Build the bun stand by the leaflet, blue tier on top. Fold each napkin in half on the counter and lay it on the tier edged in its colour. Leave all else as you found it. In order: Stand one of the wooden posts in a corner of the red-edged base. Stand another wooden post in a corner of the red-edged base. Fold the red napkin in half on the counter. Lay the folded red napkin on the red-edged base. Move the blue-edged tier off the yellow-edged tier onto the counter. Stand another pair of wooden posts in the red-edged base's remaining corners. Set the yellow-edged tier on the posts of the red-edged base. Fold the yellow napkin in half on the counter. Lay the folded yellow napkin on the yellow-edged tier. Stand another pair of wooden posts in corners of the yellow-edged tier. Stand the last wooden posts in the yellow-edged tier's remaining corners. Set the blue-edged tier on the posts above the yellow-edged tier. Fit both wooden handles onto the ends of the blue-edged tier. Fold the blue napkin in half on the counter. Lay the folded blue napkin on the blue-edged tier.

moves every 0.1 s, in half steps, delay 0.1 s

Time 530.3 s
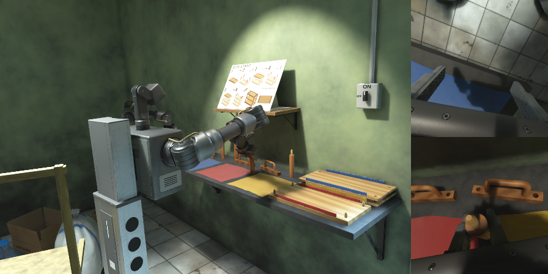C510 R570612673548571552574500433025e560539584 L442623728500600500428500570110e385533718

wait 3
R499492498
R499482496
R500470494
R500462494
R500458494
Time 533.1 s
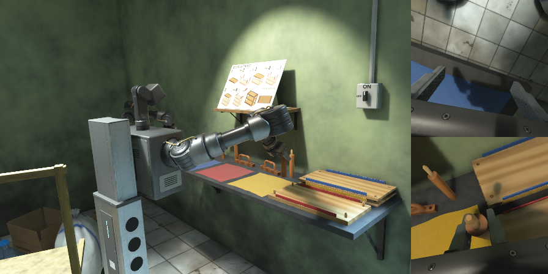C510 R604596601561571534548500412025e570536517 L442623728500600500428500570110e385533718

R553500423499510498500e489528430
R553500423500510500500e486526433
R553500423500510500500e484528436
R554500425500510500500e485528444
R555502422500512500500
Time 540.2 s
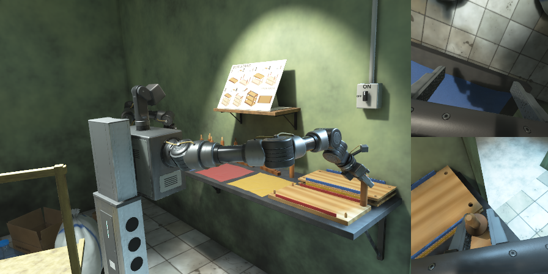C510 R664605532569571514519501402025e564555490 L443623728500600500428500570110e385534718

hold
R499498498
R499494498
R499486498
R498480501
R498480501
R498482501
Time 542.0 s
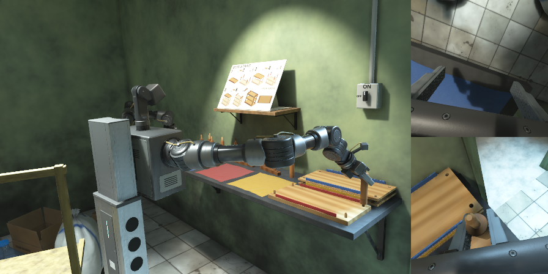C510 R664604532569571513519500402025e564555490 L443623728500600500428500570110e385534718

R500514500
R498512501
R500508500
R500510500
R500514500 L500500500
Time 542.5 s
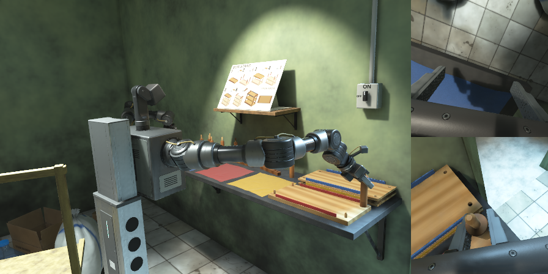C510 R664607532570570513519500402025e564556490 L442623728500600500428500570110e386533718

R500518500
R499522498
R501526498
R501530498
R501532498
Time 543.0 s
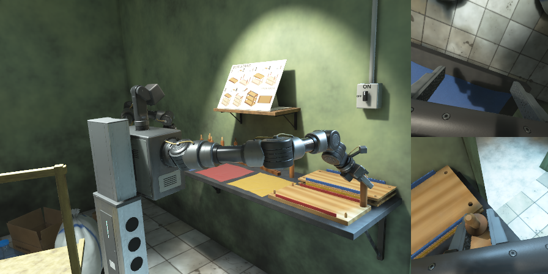C510 R664607532570570513519500402026e564556490 L442623728500600500428500570110e385534718

hold
R501526498
hold
R501524498
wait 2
R501522498
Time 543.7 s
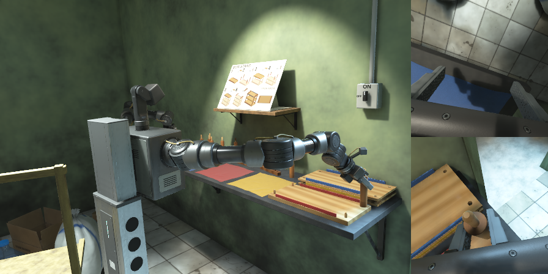C510 R664608532570570513519500402025e564557490 L442623728500600500428500570110e385534718

R501518498
R501516498
R501512498
R501508498
R501504498
R500498500
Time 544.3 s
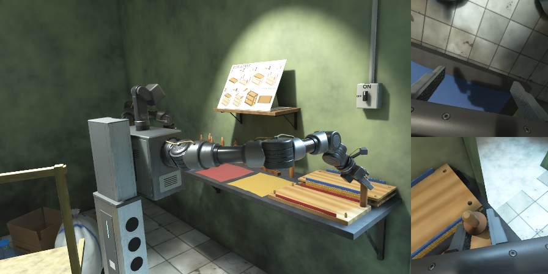C510 R664608532570571514519500402025e564556490 L442623728500600500428500570110e385534718

R499496498 L502500499
R499492498
R499492498
hold
hold
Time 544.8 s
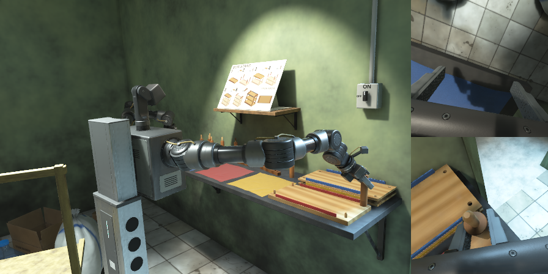C510 R664607532569571514519500402025e564556490 L443623728500600500428500570110e385533718

hold
R499504498
R499508498
R500508500 L498500501
hold
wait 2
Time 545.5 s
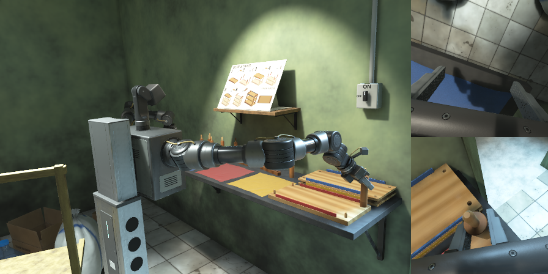C510 R664608532569571514519500402025e564556490 L442623728500600500428500570110e385534718

hold
hold
hold
hold
R500502500500500500511
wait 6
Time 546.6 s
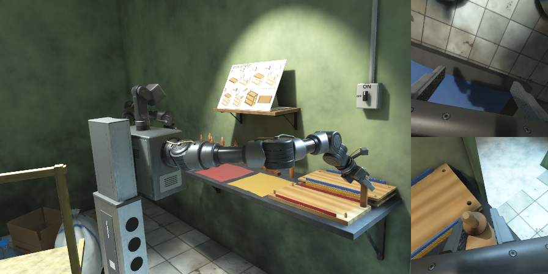C510 R664608532569571514519500402036e564556490 L442623728500600500428500570110e385534718

hold
R498490499
R494480500
R491466498
R489458499
R489454499
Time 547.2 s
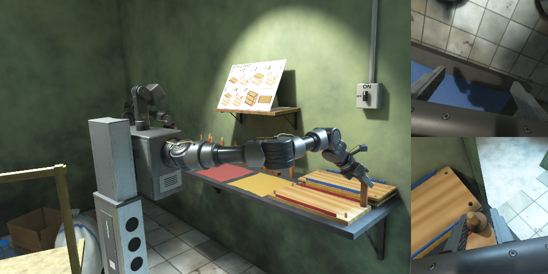C510 R662601532570571514519500402036e563555489 L442623728500600500428500570110e385534718

R489456499
R491464498
R494474500
R496486501
hold
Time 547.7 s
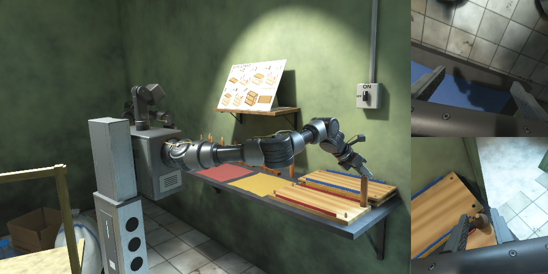C510 R661594532569571514519500402036e562554488 L442623728500600500428500570110e385534718

hold
hold
R500500500500500500464
hold
hold
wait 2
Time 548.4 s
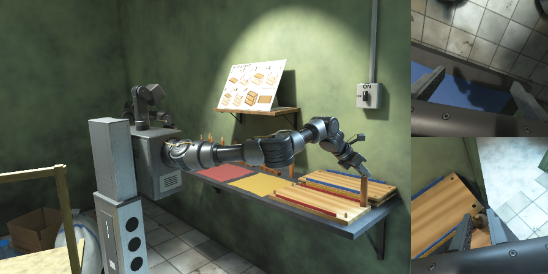C510 R661594532569571514519500402025e562554488 L442623728500600500428500570110e385534718

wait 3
R500502500
R500504500
R499508498
R501510498
R501514498
R502518499
R502522499
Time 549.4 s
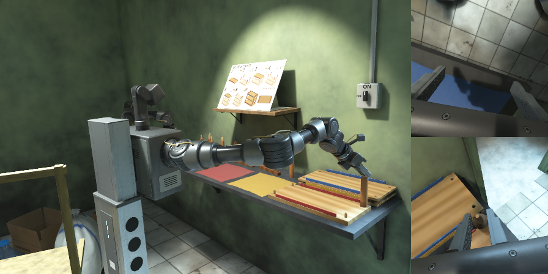C510 R661595532570570514519500402025e562554488 L442623728500600500428500570110e385534718

R503524497
R503526495
R503526495
R503530497
R503532497
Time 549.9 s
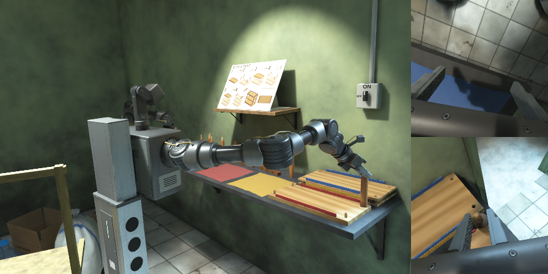C510 R661596532571569514519500402026e562555488 L442623728500600500428500570110e385534718

R503532497
R503530497
R503530497
R505530496
hold
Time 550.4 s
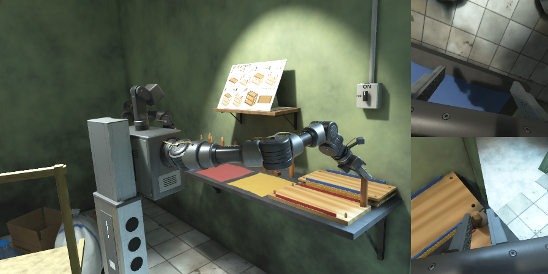C510 R661598532571569514519500402025e562556487 L442623728500600500428500570110e385534718

hold
hold
R501520498
R499514498
R499508498
R498502499
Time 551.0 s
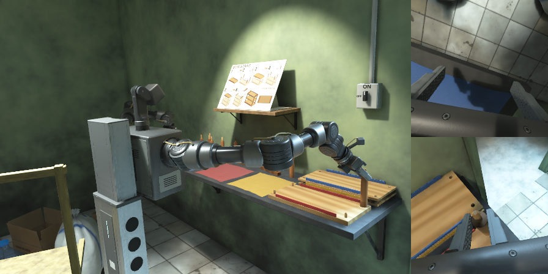C510 R661598532570570514519500402025e562556487 L442623728500600500428500570110e385534718

R498502501
hold
hold
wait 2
R500502500501500502510
hold
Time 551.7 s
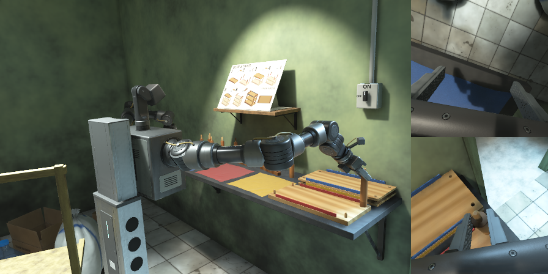C510 R661598532570570513519500402025e562555488 L442623728500600500428500570110e385534718

hold
R500500500
hold
hold
hold
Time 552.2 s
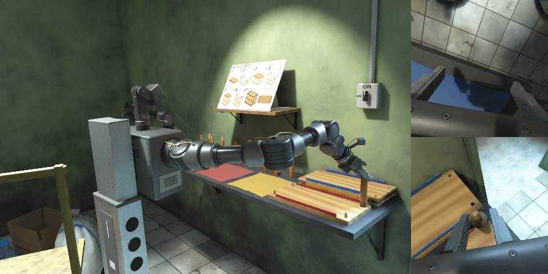C510 R661598532569571514519500402035e562555488 L442623728500600500428500570110e385534718

R500478500
R498460501
R498466501
hold
hold
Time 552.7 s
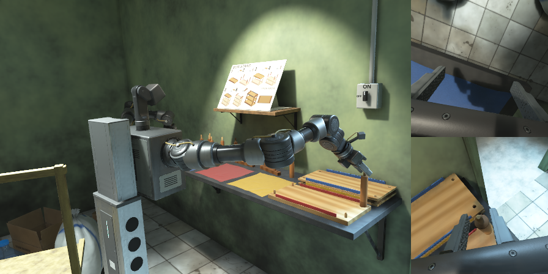C510 R660592532569571514519500402035e563553489 L442623728500600500428500570110e385534718

R502500499
hold
R498498501500500500465
hold
hold
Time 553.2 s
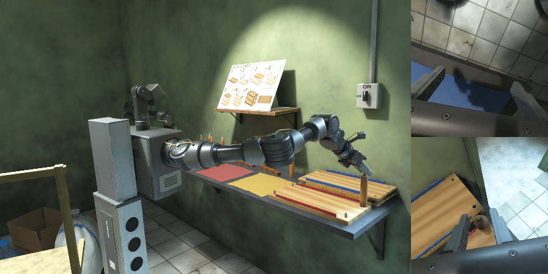C510 R660592532569571513519500402030e563553489 L442623728500600500428500570110e385534718

hold
hold
R500500500
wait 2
R500502500
R500504500
R500508500
R500512500
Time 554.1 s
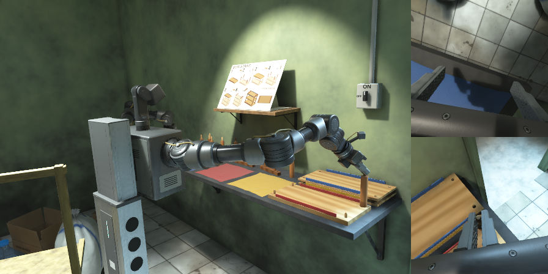C510 R660592532569571513519500402009e563553489 L442623728500600500428500570110e385534718

R502516499500500500500
R502520499
R503522497
R505526496
R505530495 L504500499
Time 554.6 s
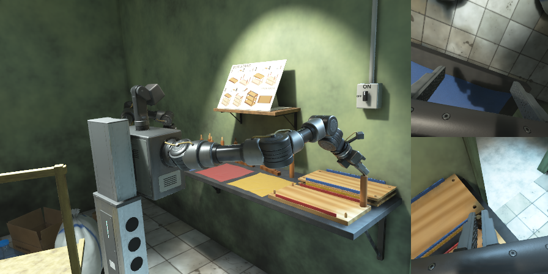C510 R660593532571569513519500402009e562554488 L442623728500600500428500570110e385534718

R505532495
R505534495
R505536495
R505536495
R505536495
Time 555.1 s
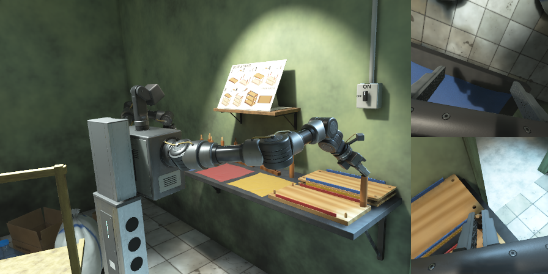C510 R661594532571569513519500402009e562555488 L442623728500600500428500570110e385534718

R505538495
R507542494
R507546494
R506548492
R508550492
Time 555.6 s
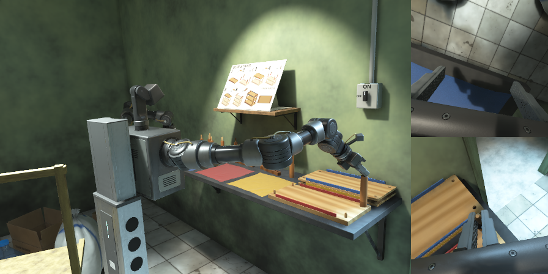C510 R660594532572568514519500402009e562555487 L441623728501600500428501570110e385534718

R508552492
hold
hold
R509548493
R507544494
R505538495
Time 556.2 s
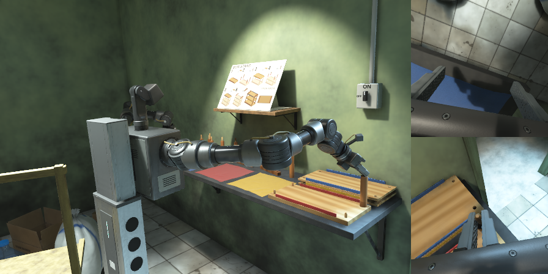C510 R661594532572568514519500402009e562555487 L441623728501600500428501570110e385534718

R503530495
R503522495
R501514498
R499508498
R499504498 L504500499
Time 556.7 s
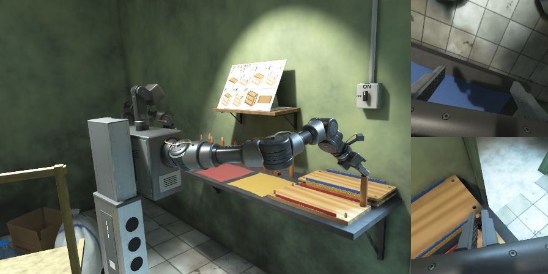C510 R661594532571569514519500402009e562555488 L442623728500600500428500570110e385534718

R499502496
R498498499
R498498499 L500500500
R498496499
hold
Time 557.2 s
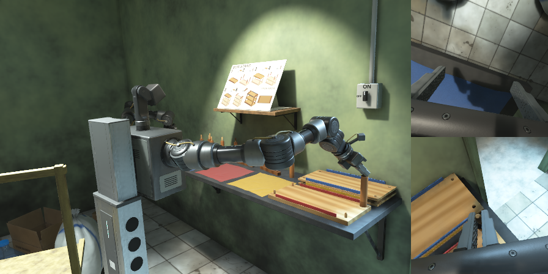C510 R661594532570570513519500402009e562554488 L443623728500600500428500570110e385534718

hold
hold
hold
R499500502 L498500501
hold
R498504501
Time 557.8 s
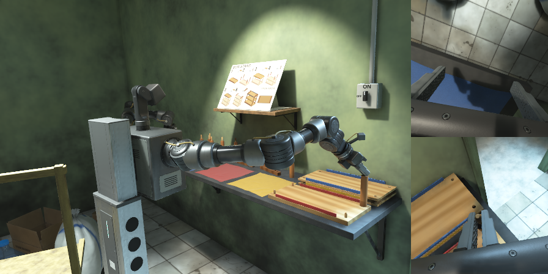C510 R661593532570570513519500402009e563554488 L442623728500600500428500570110e385533718

R500508500
hold
hold
hold
R500506500501500502521
hold
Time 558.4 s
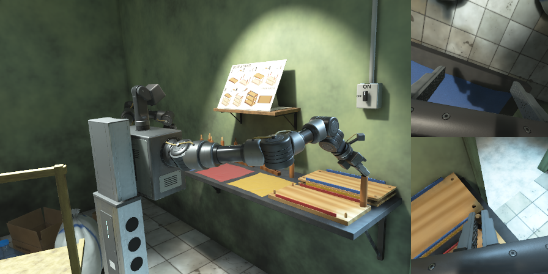C510 R661594532570570513519500402009e563554488 L442623728500600500428500570110e385533718

hold
hold
hold
hold
R493498498500500500510
R486490495500500500520
